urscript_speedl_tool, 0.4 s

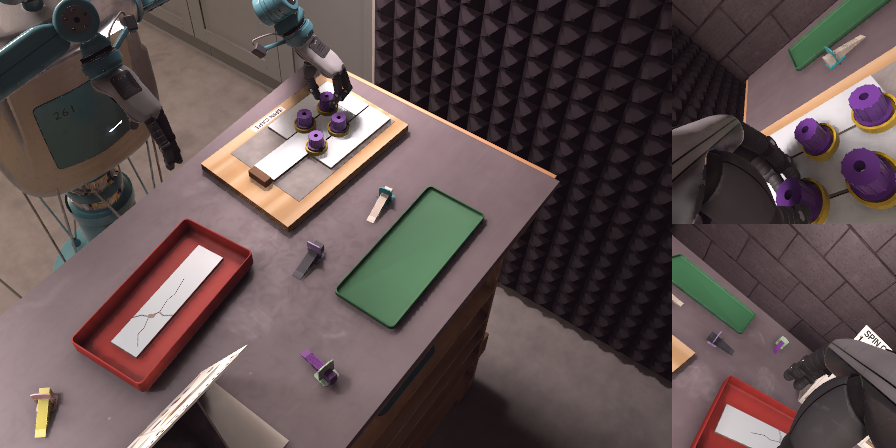R -333 881 871, 0 100 0, 69 0 -72, 96, tips 15 -12 123, 21 106 124, 4 106 125. L -56 1066 1173, 0 100 1, -92 0 39, 21, tips 16 -28 124, 24 -64 125, 6 -65 125. Base. Camera 1130, -3 79 62, 100 3 0

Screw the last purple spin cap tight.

speedl(in_tool([0.000, 0.000, 0.000, 0.00, 0.00, 0.00]), a=5) # right
rq_move(0) # right
set_thumb([0.000, 0.000, 0.000]) # right
set_index([0.000, 0.000, 0.000]) # right
set_middle([0.000, 0.000, 0.000]) # right
speedl(in_tool([0.000, 0.002, 0.004, 0.00, 0.01, 1.82]), a=5) # left
rq_move(239) # left
set_thumb([0.000, -0.005, 0.000]) # left
set_index([0.000, 0.005, 0.000]) # left
set_middle([0.000, 0.005, -0.002]) # left
set_base([0.000, 0.000, 0.000])
